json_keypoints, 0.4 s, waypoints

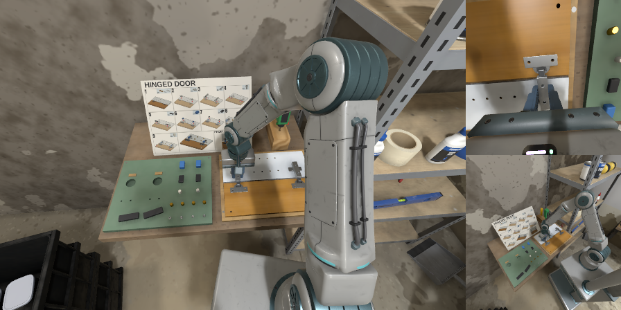R 452 216 23, 0 0 -100, -24 97 0, 19. Base. Camera -1 162 687, 63 10 -77, 16 -99 0
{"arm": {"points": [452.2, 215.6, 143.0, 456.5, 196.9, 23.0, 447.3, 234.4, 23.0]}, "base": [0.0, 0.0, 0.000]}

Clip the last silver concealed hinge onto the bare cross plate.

{"arm": {"points": [452.2, 215.7, 142.9, 458.0, 191.2, 22.8, 445.9, 240.4, 22.9]}}
